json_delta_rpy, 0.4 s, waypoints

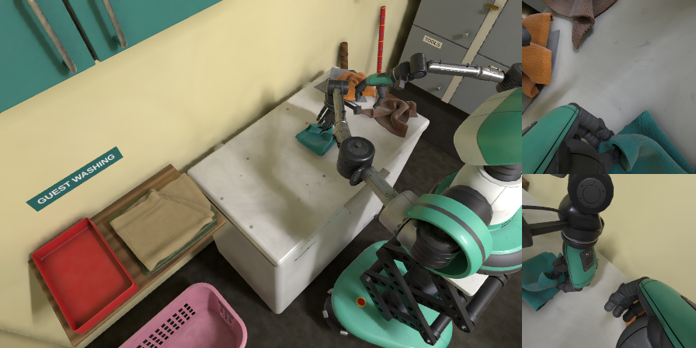R 521 -203 1001, 4 14 -99, 97 25 8, 55, tips 15 12 124, 21 82 125, 4 82 125, -13 82 121, -28 84 109. L 593 -61 900, 12 50 -86, -13 86 49, 0, tips 18 -48 121, 22 -59 126, 3 -56 125, -13 -52 122, -28 -54 109. Base. Camera 60 692 1906, 44 -35 -83, -66 -75 -4

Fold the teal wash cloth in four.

{"right": {"position": {"x": 0.1, "y": 0.2, "z": 0.0}, "thumb": {"thumb_x": 0.3, "thumb_y": 0.2, "thumb_z": 0.0}, "index": {"index_x": 0.0, "index_y": 0.2, "index_z": 0.0}, "middle": {"middle_x": 0.0, "middle_y": -0.2, "middle_z": 0.0}, "ring": {"ring_x": 0.0, "ring_y": 0.2, "ring_z": 0.0}, "little": {"little_x": 0.1, "little_y": -0.5, "little_z": 0.0}}, "left": {"position": {"x": -0.6, "y": -8.6, "z": -8.7}, "rotation": {"roll": -1.8, "pitch": -0.4, "yaw": 0.0}, "thumb": {"thumb_x": 1.0, "thumb_y": -18.0, "thumb_z": -10.5}, "index": {"index_x": -2.5, "index_y": 17.5, "index_z": -7.5}, "middle": {"middle_x": 1.0, "middle_y": 7.5, "middle_z": -3.5}, "ring": {"ring_x": 0.0, "ring_y": -0.7, "ring_z": 0.0}, "little": {"little_x": 0.1, "little_y": -0.8, "little_z": 0.0}}, "base": {"forward": 0.1, "left": 0.0, "turn_left": 0.0}}
